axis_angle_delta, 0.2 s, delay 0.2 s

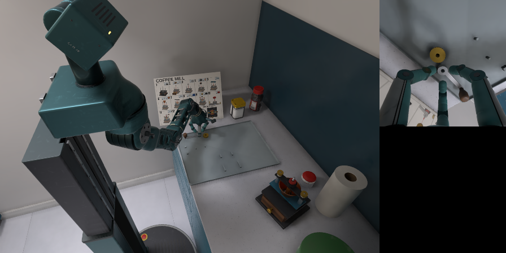R 384 447 41, 0 0 -100, -93 -36 0, 32, tips 0 -25 152, 21 12 153, -21 12 152. Base. Camera 181 -501 991, 11 72 -68, 98 -19 -4

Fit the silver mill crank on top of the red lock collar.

position: 0.0 0.0 -2.2; rotation: 0.96 -0.27 0.03 0.4; gripper: 3.2; thumb: 0.0 -0.1 0.0; index: 0.0 0.0 -0.1; middle: 0.0 0.0 0.0
base: 0.0 0.0 0.0
